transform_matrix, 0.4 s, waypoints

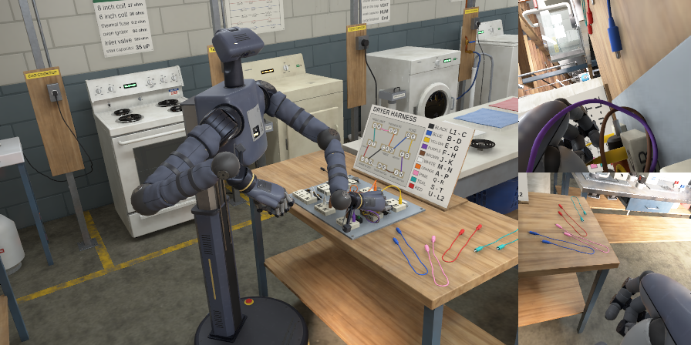R 320 -432 271, -5 34 -94, 98 17 1, 14, tips 17 27 106, 17 67 108, 7 44 74, -10 41 66, -22 39 60. L 557 100 42, 6 89 -46, -100 4 -6, 14, tips 17 -26 106, 17 -67 108, 7 -43 74, -10 -41 65, -21 -39 59. Base. Camera 698 -1505 865, -33 86 -38, 94 33 -8
right matrix: -0.165 0.985 -0.055 0.320 0.925 0.174 0.339 -0.432 0.343 0.005 -0.939 0.271; gripper: 0.014; thumb: 0.017 0.027 0.106; index: 0.017 0.067 0.108; middle: 0.007 0.044 0.074; ring: -0.010 0.041 0.066; little: -0.022 0.039 0.060
left matrix: 0.039 -0.997 0.062 0.557 -0.462 0.037 0.886 0.100 -0.886 -0.064 -0.459 0.042; gripper: 0.014; thumb: 0.017 -0.026 0.106; index: 0.017 -0.067 0.108; middle: 0.007 -0.043 0.074; ring: -0.010 -0.041 0.065; little: -0.021 -0.039 0.059
base: 0.000 0.000 0.000

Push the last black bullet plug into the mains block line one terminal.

right thumb: 0.017 0.026 0.106; middle: 0.007 0.044 0.073; ring: -0.010 0.041 0.065; little: -0.021 0.039 0.060
left matrix: 0.036 -0.998 0.058 0.556 -0.459 0.035 0.888 0.074 -0.888 -0.059 -0.457 0.156; index: 0.017 -0.067 0.107
